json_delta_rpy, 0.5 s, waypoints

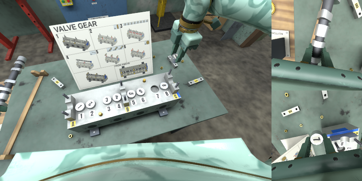R 490 -195 185, 0 0 -100, -98 -22 0, 34. L 316 511 120, 21 2 -98, 7 -100 -1, 23. Base. Head -3 61. Camera 147 -2 519, 48 -3 -87, -6 -100 0

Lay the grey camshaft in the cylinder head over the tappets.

{"right": {"position": {"x": -75.9, "y": 66.0, "z": 41.7}, "rotation": {"roll": 0.1, "pitch": 0.4, "yaw": 0.1}, "grip": 0.22}, "left": {"position": {"x": 26.8, "y": -62.2, "z": 67.3}, "rotation": {"roll": -0.4, "pitch": -2.0, "yaw": 20.2}, "grip": 0.00}, "base": {"forward": 0.0, "left": 0.1, "turn_left": 0.0}}
